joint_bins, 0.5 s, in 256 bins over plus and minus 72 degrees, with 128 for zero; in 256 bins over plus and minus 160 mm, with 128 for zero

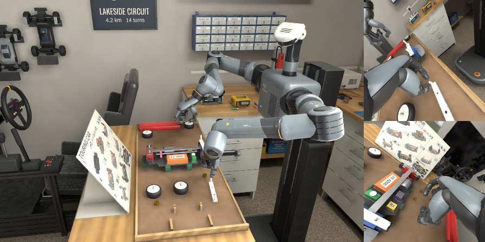R joints 89 63 -86 131 55 -75 94, 521 -44 176, 0 0 -100, 100 3 0, 16, tips 17 23 107, 26 69 109, 6 44 75, -13 40 67. L joints 65 95 -76 121 129 -53 -69, 445 242 74, 1 0 -100, 4 100 0, 3, tips 17 -33 123, 25 -60 125, 6 -44 75, -13 -40 66. Torso joints 660. Base. Camera 670 1166 737, -10 -91 -41, -99 10 1

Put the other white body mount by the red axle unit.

118 142 125 109 131 163 87 43 128 128 128 128 128 128 128 128 128 128 128 128 130 108 131 107 128 84 78 7 128 128 128 128 128 128 128 128 128 128 128 128 128 128 128 128
